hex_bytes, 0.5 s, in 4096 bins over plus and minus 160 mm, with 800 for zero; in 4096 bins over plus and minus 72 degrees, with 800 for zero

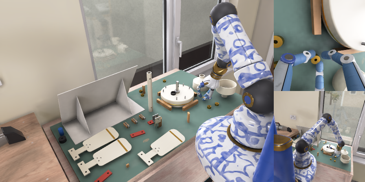R 340 689 1020, -30 94 15, -7 -18 98, 19, tips 0 -19 146, 12 7 144, -17 10 147. Base. Camera 733, -4 52 85, 100 8 0

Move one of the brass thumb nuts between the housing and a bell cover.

8077FF7FC800800800CC68007B380C84D8278067BA826804800800800
